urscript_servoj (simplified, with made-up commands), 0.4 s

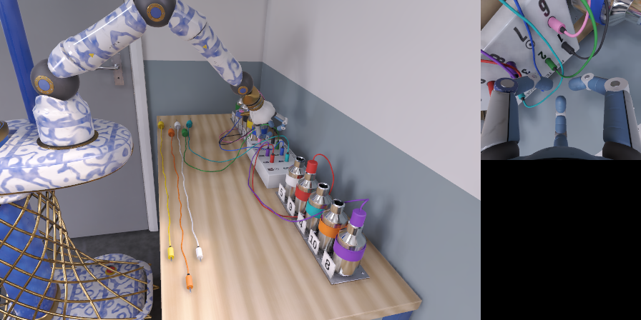R joints 16 49 23 91 7 5 -38, 728 58 136, 61 24 -75, 68 32 66, 28, tips 0 -22 133, 19 11 132, -19 11 132. Torso joints 557. Base. Camera 320 -914 559, 25 85 -47, 97 -25 6
servoj([0.2866, 0.8601, 0.4077, 1.5902, 0.1268, 0.0817, -0.6625])
rq_move(206)
set_thumb([0.000, -0.022, 0.133])
set_index([0.019, 0.011, 0.132])
set_middle([-0.019, 0.011, 0.132])
set_torso([0.557])
set_base([0.000, 0.000, 0.0000])

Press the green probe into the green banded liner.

servoj([0.2848, 0.8603, 0.4064, 1.5899, 0.1271, 0.0813, -0.6619])
rq_move(205)
set_thumb([0.000, -0.022, 0.132])
set_base([0.000, 0.007, -0.0001])
